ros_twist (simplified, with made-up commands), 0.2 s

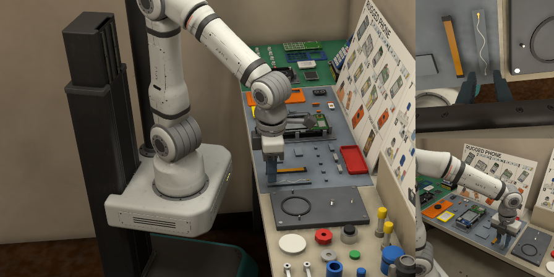R 358 -171 36, 0 -1 -100, 28 -96 0, 27. Camera 584 -1363 930, -25 80 -55, 96 26 -6

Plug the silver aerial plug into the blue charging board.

twist: {linear: {x: 0.004, y: -0.004, z: -0.022}, angular: {x: 0.00, y: 0.00, z: 0.02}}
gripper: {position: 0.013}
